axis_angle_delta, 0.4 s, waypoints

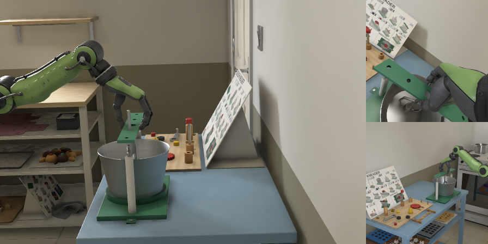R 716 19 216, 0 0 -100, 92 40 0, 38, tips 15 19 124, 21 73 125, 4 73 125, -13 73 122. Base. Camera 1430 -1233 571, -40 89 -24, 92 40 -3

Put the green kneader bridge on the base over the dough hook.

position: 0.1 -0.1 -0.4; rotation: -0.50 -0.62 0.60 0.4; gripper: 2.3; thumb: 0.1 2.9 -0.8; index: 0.0 -1.5 -0.4; middle: 0.0 -0.8 -0.2; ring: 0.0 -0.4 -0.1
base: 0.0 0.0 0.0
